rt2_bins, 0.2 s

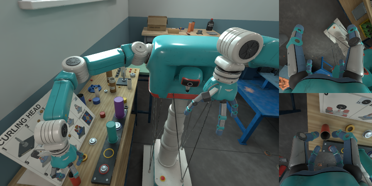R 500 -500 109, 0 0 -100, -80 60 0, 47, tips 0 -30 123, 31 0 123, 0 30 123, -30 0 123. L 418 -22 355, 0 0 -100, 0 -100 0, 126, tips 0 73 123, 73 0 123, 0 -73 123, -73 0 123. Base. Camera 768 -230 663, -82 -4 -57, -6 100 2

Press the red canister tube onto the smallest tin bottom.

0 128 127 112 128 128 128 173 128 128 128 128 128 129 128 129 129 128 128 129 128 128 128 128 128 128 0 128 128 128 128 128 128 128 128 128 128 128 128 128 128 128
